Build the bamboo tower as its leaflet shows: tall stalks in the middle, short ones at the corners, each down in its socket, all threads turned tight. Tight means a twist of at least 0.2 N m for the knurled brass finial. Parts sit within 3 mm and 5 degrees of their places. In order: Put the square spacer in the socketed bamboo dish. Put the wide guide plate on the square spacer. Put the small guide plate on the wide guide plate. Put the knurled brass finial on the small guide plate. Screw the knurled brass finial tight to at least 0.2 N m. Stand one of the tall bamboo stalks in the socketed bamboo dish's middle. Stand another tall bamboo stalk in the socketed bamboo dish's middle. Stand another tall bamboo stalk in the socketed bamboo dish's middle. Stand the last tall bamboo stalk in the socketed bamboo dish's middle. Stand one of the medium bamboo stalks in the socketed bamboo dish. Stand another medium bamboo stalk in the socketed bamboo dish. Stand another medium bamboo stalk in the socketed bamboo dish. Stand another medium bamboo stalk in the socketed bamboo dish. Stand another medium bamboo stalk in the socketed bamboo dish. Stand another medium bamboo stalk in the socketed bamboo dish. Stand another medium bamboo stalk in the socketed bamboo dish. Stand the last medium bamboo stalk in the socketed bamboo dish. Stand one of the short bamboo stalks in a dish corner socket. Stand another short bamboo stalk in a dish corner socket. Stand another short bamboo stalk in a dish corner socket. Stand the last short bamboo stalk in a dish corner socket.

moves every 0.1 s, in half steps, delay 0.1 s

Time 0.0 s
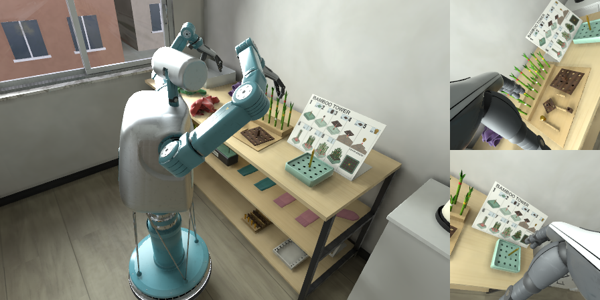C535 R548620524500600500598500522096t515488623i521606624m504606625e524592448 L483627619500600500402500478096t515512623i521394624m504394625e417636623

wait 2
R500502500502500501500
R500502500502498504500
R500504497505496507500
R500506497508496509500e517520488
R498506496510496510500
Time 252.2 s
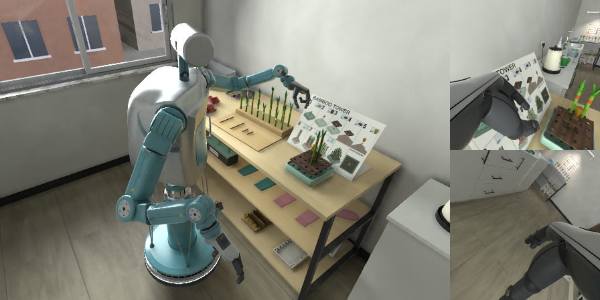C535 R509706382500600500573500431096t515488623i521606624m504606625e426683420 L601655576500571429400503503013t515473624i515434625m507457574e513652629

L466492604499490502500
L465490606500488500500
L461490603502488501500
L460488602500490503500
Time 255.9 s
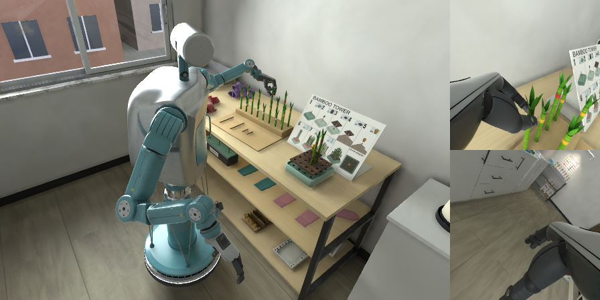C535 R509706382500600499573500431096t515488623i521606624m504606625e426683421 L576670647522570432405500470001t515464625i516441626m507456574e481656641

Lt501489496i502511496m500500497
Lt501489496i502510496m500500497
Li502510496m500500497
Lm500500497
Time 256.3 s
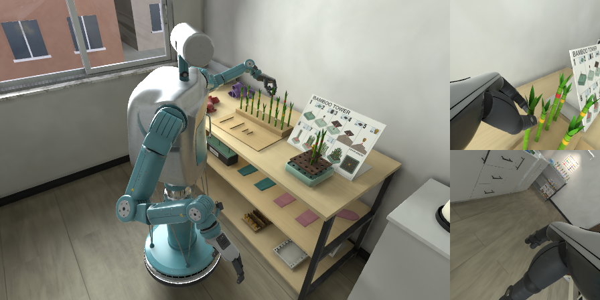C535 R509706382500600499573500431096t515488623i521606624m504606625e426683421 L576670647522570432405500470000t515464624i516442625m507456571e481656641

Lm500500497
hold
Lm500500497
L500490500
L500476500
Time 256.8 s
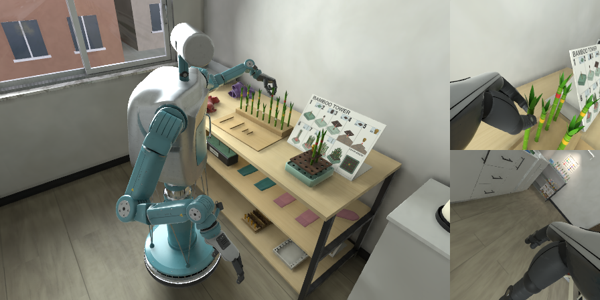C535 R509706382500600499573500431096t515488623i521606624m504606625e426683420 L576670647522570432405500470000t515463624i516442625m507456567e481656641

L500458500m500500497
L500438500
L494418498
L485402493500502500500m500499498
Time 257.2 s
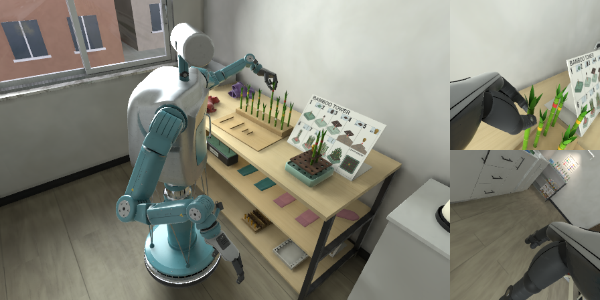C535 R509706382500600499573500431096t515488623i521606624m504606625e426683420 L576659647522570432405500470000t515463624i516442625m507456564e482652643

L479394488
L476390482
L475390477500502500500
L476390470
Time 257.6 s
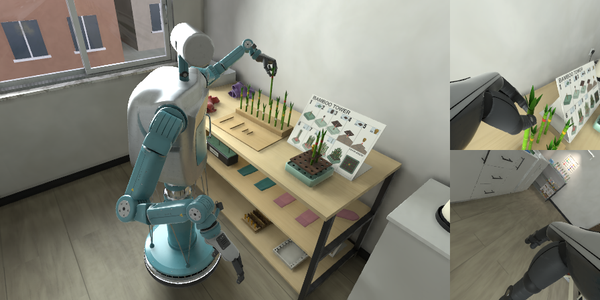C535 R509706382500600499573500431096t515488623i521606624m504606625e426683421 L572637644521571432405500470000t515463624i516442625m507455563e483644646

L482398456
L491412438500502500500
L501434418499504502500
L509462398
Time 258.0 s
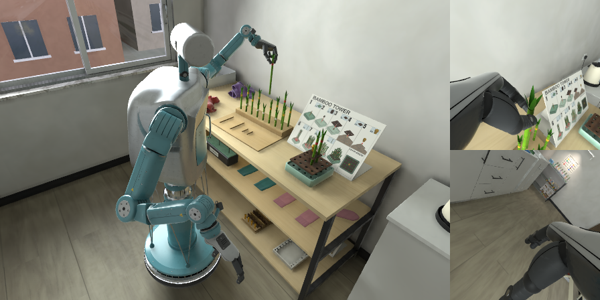C535 R509706382500600499573500431096t515488623i521606624m504606625e426683421 L569616633520571432404500471000t515463624i516442625m507455563e484635648

L514486389498504499500e500480503
L518500388t502490497i501510497e500476503
L521508387
L525510388498502499500
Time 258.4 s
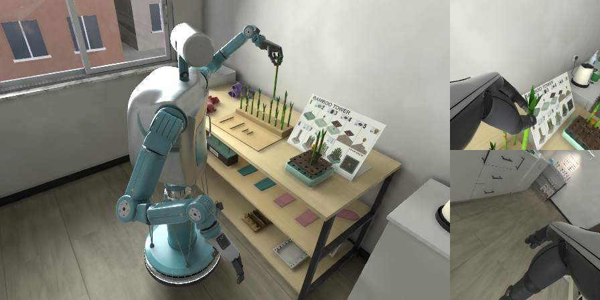C535 R508706382500600499573500431096t515488623i521606624m504606625e427683420 L572613610519571432404500474000t515463624i516441625m507455563e485629648

L532510389
L535512392498502499500
L540514393
L541514394498502499500
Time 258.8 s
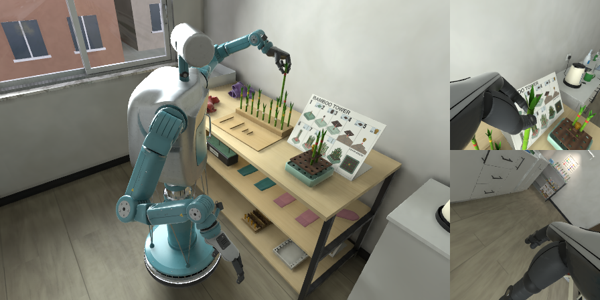C535 R509706382500600499573500431096t515488623i521606624m504606625e427683420 L579616586518571432403500475000t515463624i516442625m507455563e488616648

L544514394
L545516395498502499500e559412448
L545520395e567424438
L545522395498502499500e569434430
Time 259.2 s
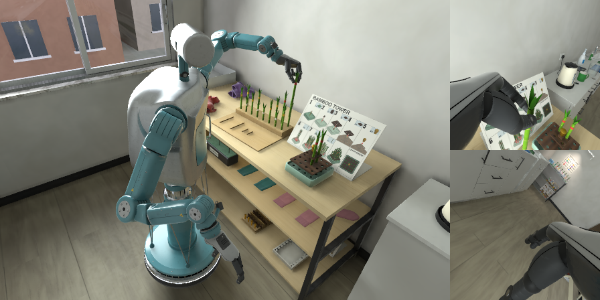C535 R509706382500600499573500431096t515488623i521606624m504606625e427683420 L588619563517571431403500476000t515463624i516442625m507455563e498595639

L544524396e569446422
L546530398
L543536401498502499500
L539542405e571502427
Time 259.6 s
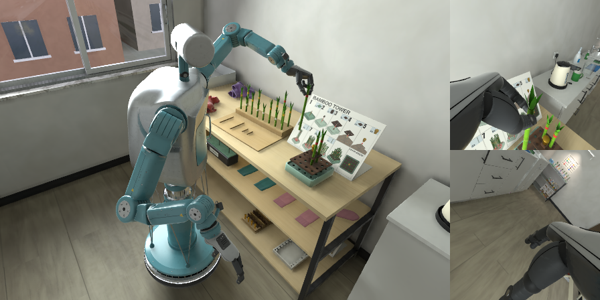C535 R509706382500600499573500431096t515488623i521606624m504606625e427683420 L597625542516570431403500478000t515463624i516442625m507455563e513583623

L534546419e569530445
L528548438500500497500e559544460
L519542458e540538473
L509532474e523524485
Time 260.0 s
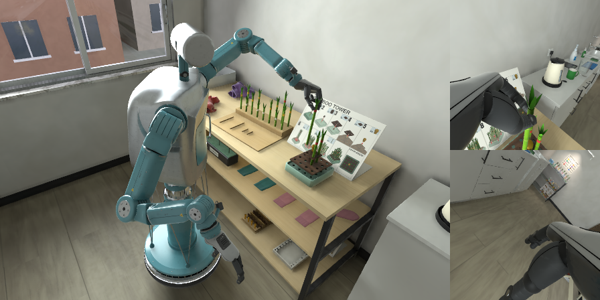C535 R509706382500600499573500431096t515488623i521606624m504606625e427683420 L603635526515570430402500479000t515463624i516442625m507455563e527586611

L506522487e516518490
L502514494e508510496
L500510500
L499508502
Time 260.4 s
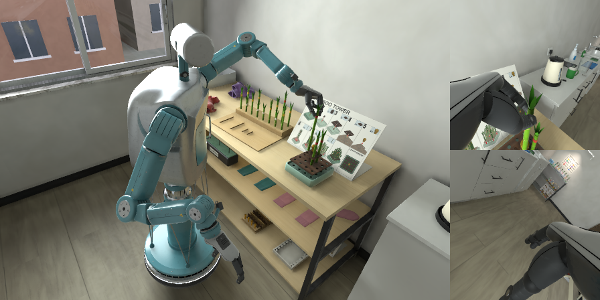C535 R509706382500600499573500431096t515488623i521606624m504606625e427683420 L604639523516570430402501479000t515463624i516442625m507455563e531590608

hold
hold
hold
L500502500
L499506502497500500500
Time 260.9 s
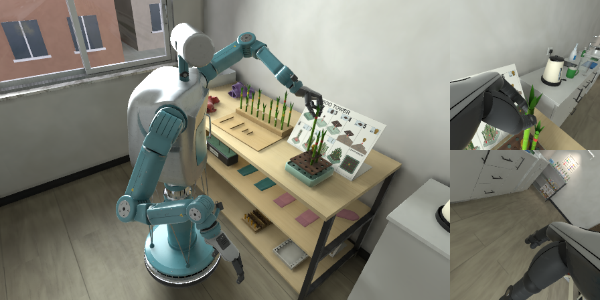C535 R509706382500600499573500431096t515488623i521606624m504606625e426683420 L604640523516570430402501479000t515463624i516442625m507455563e531591609

L496510502496500499500
L497510503
L499510502
L500508500
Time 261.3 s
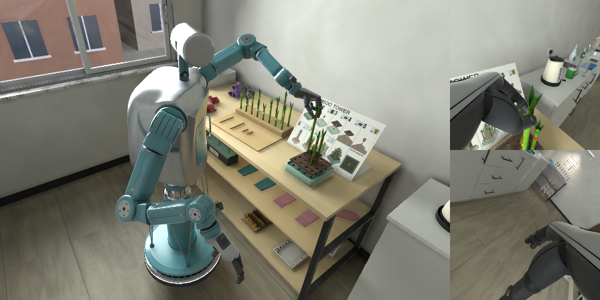C535 R509706382500600499573500431096t515488623i521606624m504606625e426683420 L604642524516569429402501478000t515463624i516442625m507455563e531593610

L500506500
L500506500
L500506500
L500506500
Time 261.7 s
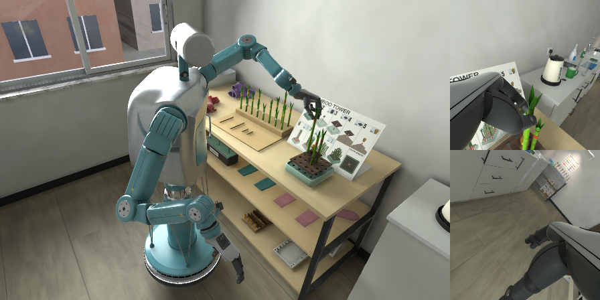C535 R509706382500600499573500431096t515488623i521606624m504606625e426683420 L604643523516569429402501479000t515463624i516442625m507455563e531594610

L500506500
L500508500
L500510500
L500512500
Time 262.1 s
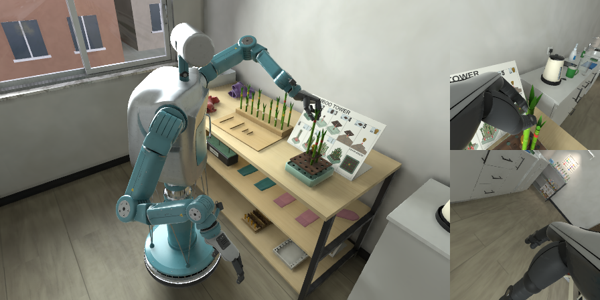C535 R509706382500600499573500431096t515488623i521606624m504606625e426683420 L604645523516569429402501479000t515463624i516442625m507455563e532595610

L498512499
L498512499
L500512500
L502512501
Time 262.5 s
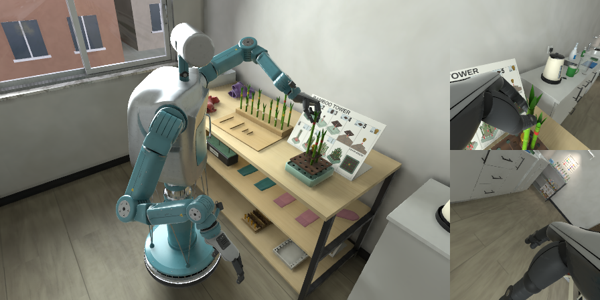C535 R509706382500600499573500431096t515488623i521606624m504606625e426683420 L604648523516569429402501479000t515463624i516442625m507455563e532596610

L500510500
L500512500
L500512500
L500512500
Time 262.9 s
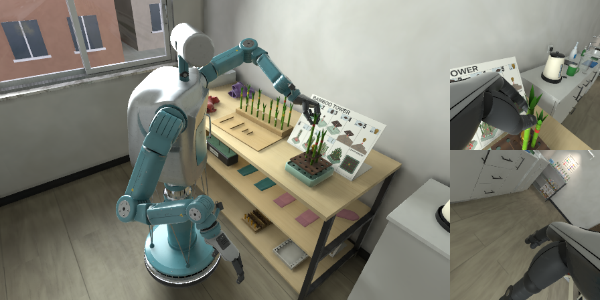C535 R509706382500600499573500431096t515488623i521606624m504606625e426683420 L604650523516569429402501479000t515463624i516442625m507455563e533598610

L500510500
L500512500
L500512500
L500512500
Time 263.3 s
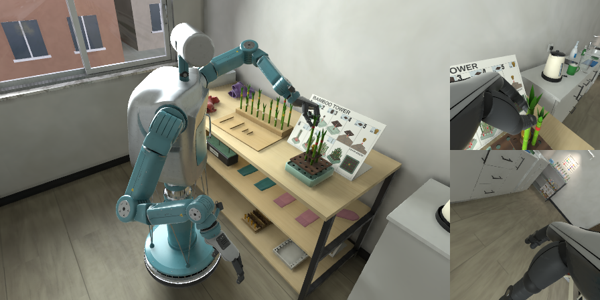C535 R509706382500600499573500431096t515488623i521606624m504606625e426683420 L604653523516569429402501479000t515463624i516442625m507455563e534600610

L500510500
L500512500
L500512500
L500512500
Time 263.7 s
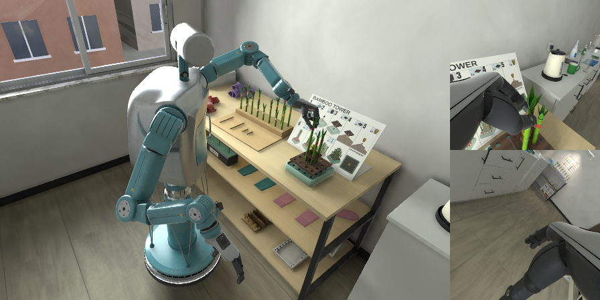C535 R509706382500600499573500431096t515488623i521606624m504606625e426683420 L604655523516569429402501479000t515463624i516442625m507455563e534602611

L500512500
L500512500
L500512500
L500512500
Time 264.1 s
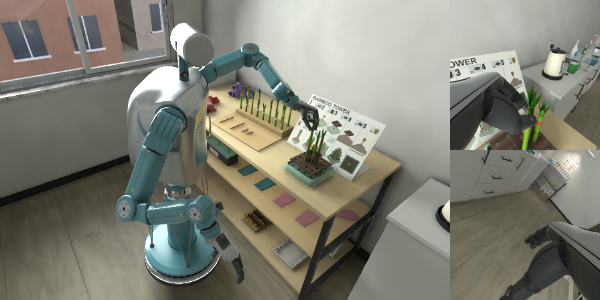C535 R509706382500600499573500431096t515488623i521606624m504606625e426683420 L604658523516569429402501479000t515463624i516442625m507455563e535603611

L500510500
L500510500
L500512500
L500512500
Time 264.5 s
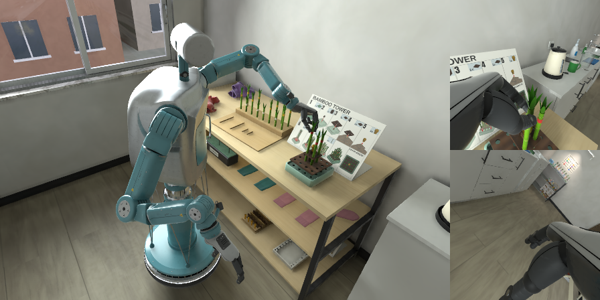C535 R509706382500600499573500431096t515488623i521606624m504606625e426683420 L604660523516569429402501479000t515463624i516442625m507455563e535605611

L500512500
L500512500
L500512500
L500512500
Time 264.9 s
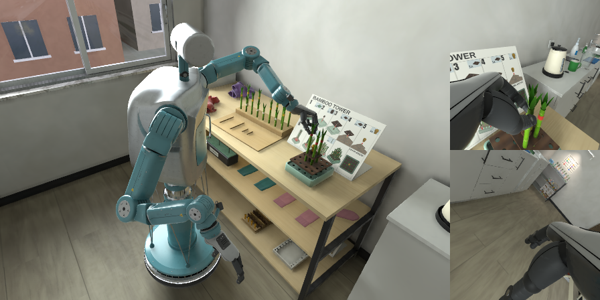C535 R509706382500600499573500431096t515488623i521606624m504606625e426683420 L604663523516569429402501479000t515463624i516442625m507455563e536607611

L500512500
L500512500
L500512500
L500510497e504498493
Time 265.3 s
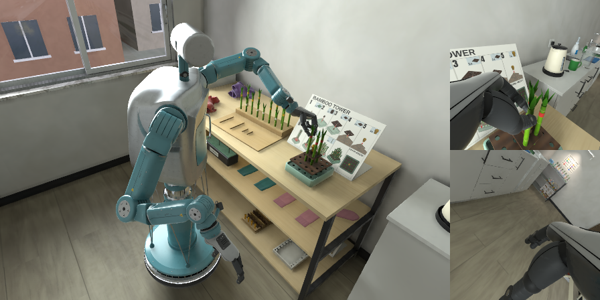C535 R509706382500600499573500431096t515488623i521606624m504606625e426683420 L604665523516569429402501479000t515463624i516442625m507455563e536609610

L500510497e504496493
L500510497501500498500e504498493
L498512499503500500500e502496494
L498512499e504500493
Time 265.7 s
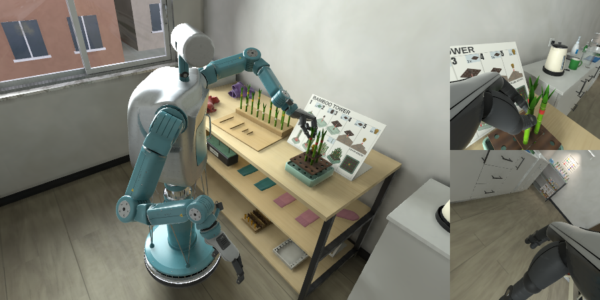C535 R509706382500600499573500431096t515488623i521606624m504606625e427683420 L604667523516569429402501479000t515463624i516442625m507455563e537609609

L501510498e504500493
hold
L500502500
hold
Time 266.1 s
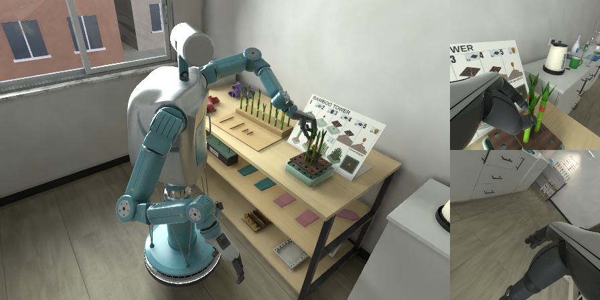C535 R509706382500600499573500431096t515488623i521606624m504606625e426683421 L604669522516569430402501479000t515463624i516442625m507455563e537609608

hold
Lt502493498i501508498
Lt500498499i500502499
Lt500501500i500499500
Lt500501500i500499500
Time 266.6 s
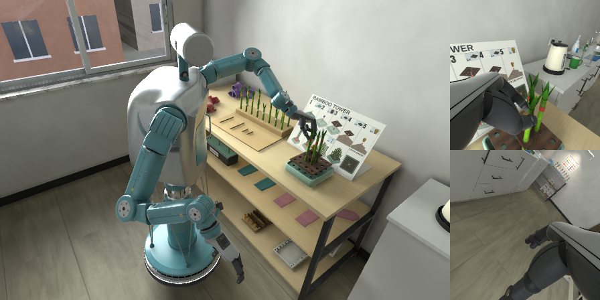C535 R508706382500600499573500431096t515488623i521606624m504606625e426683421 L604669522516569430402501479001t516464624i516441625m507455562e537609608

Lt500502500i500498500
Lt500502500i500498500
Lt500507500i500494500m500500502
Lm500501505
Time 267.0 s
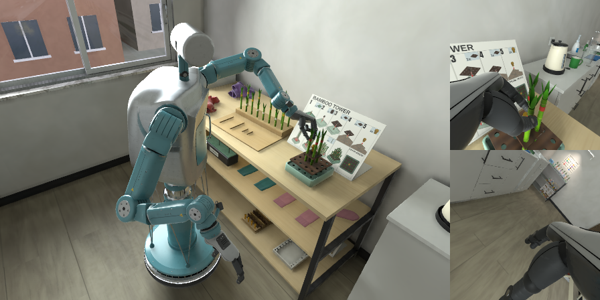C535 R509706382500600499573500431096t515488623i521606624m504606625e426683421 L604669523516569430402501479005t515466624i516439625m507455563e537609608

Lm500503506
Lm500501507
L500498503
L498490512m499499504
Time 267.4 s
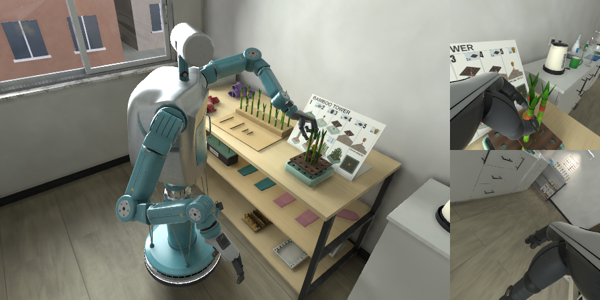C535 R509706382500600499573500431096t515488623i521606624m504606625e426683421 L604669522516569430402501479012t515472624i516434625m507457570e537609608

L495480525
L491468539m500500502
L488454549i499500500m500500502
L483442561500498497500
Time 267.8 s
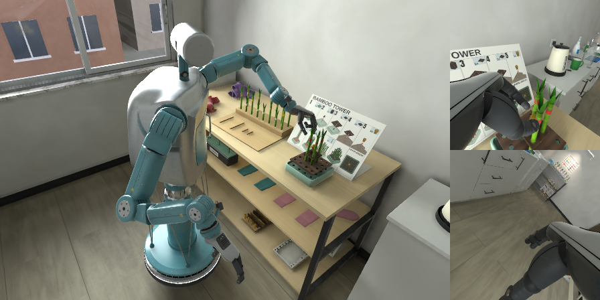C535 R509706382500600499573500431096t515488623i521606624m504606625e426683421 L602664529516569430402501478012t515472624i516434625m506457573e534606612

L479432569499498494500
L476426576499498492500
L476426579499498492500
L475428580499498492500
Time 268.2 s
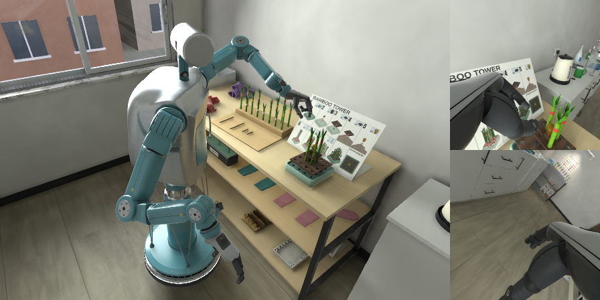C535 R509706382500600499573500431096t515488623i521606624m504606625e426683421 L598649544521568430403506477012t515472624i515433625m506457574e523598624

L475428580499498492500
L475430583499496492500
L475434586499496492500
L476438589498496493500
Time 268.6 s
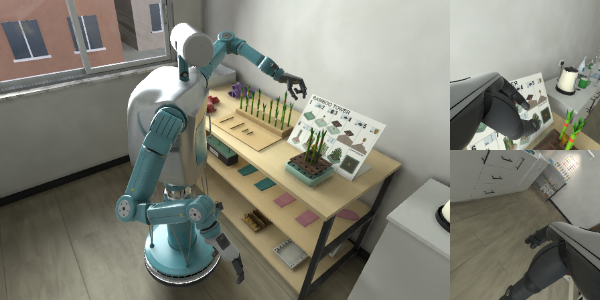C535 R509706382500600500573500431096t515488623i521606624m504606625e426683421 L593634561527566430404512474012t515472624i515433625m506457574e505596636

L478444593499496494500
L478452599501496496500
L480460600500496497500
L483474602500496500500e491672514
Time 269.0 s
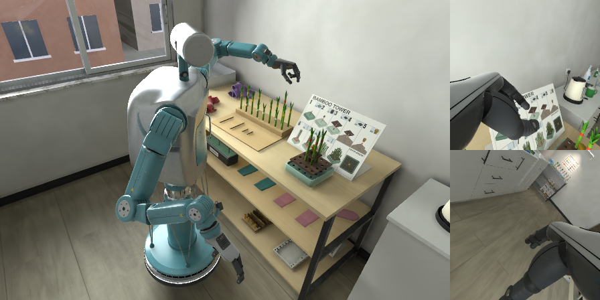C535 R508706382500600500573500431096t515488623i521606624m504606625e426683421 L588622581533564430406516471012t515472624i515433625m506457574e489606646

L484492607e505650494
L489512610501496506500
L492526610501494508500
L499540608502494510500
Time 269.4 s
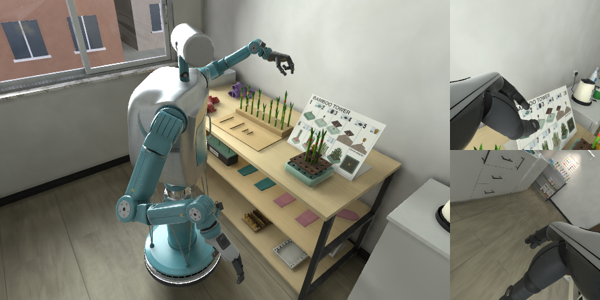C535 R509706382500600499573500431096t515488623i521606624m504606625e427683420 L585621603534563430406515468012t516472624i515433625m506457574e489637646

L504552605504494511500
L508562597503494513500
L508568590503496513500
L509578580504496511500
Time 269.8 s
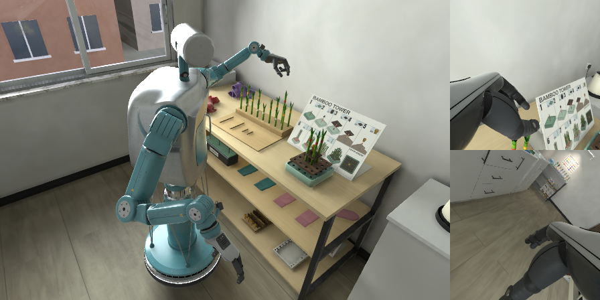C535 R509706382500600499573500431096t515488623i521606624m504606625e427683420 L585633624531566432407508465012t515472624i515433625m506457574e487644645

L510586566502494510500
L513594544502494510500
L515594523502496507500
L517582504502498504500
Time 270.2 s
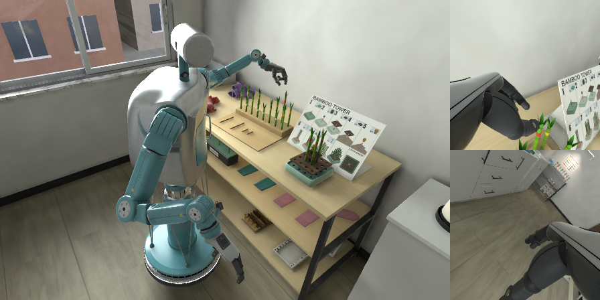C535 R509706382500600499573500431096t515488623i521606624m504606625e427683420 L587651637528569434407502463012t515472624i515433625m506457574e487649643

L516562493502498504500e501514493
L513540485e498506496
L507524485
L503510490
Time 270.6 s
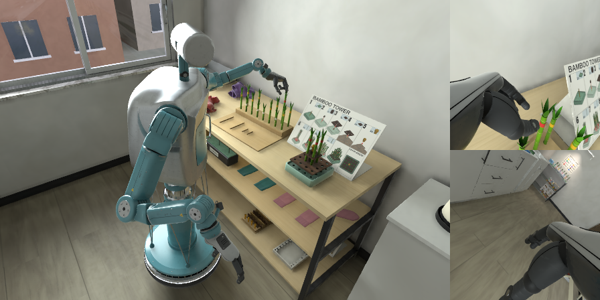C535 R509706382500600499573500431096t515488623i521606624m504606625e427683420 L590663635527570434407500462012t515472624i515433625m506457574e487652641

L501504496
hold
hold
L506512487
L512524473
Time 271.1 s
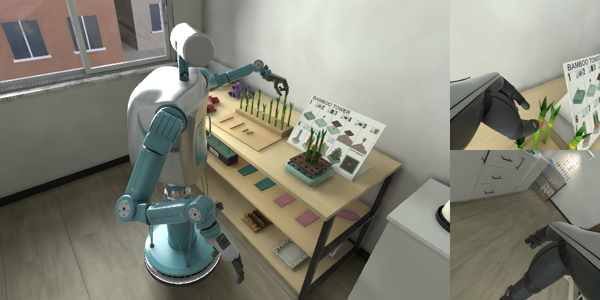C535 R509706382500600499573500431096t515488623i521606624m504606625e426683420 L590664634527571435408500462012t515472624i515433625m506457574e487653641

L511524471
L509520476
L503512487
L501504496
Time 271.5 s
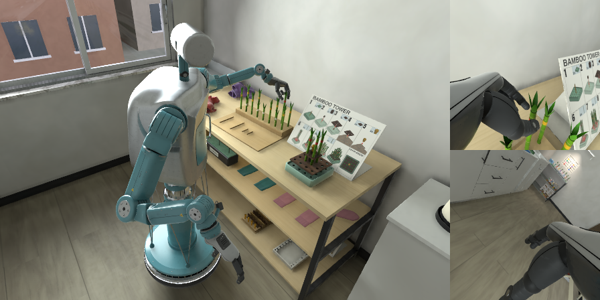C535 R509706382500600499573500431096t515488623i521606624m504606625e427683420 L593669629527571435408500462012t515472624i515433625m506457574e488655640

hold
hold
Lt499498500i500503500
Lt500496500i501505500
Lt500496500i501506500
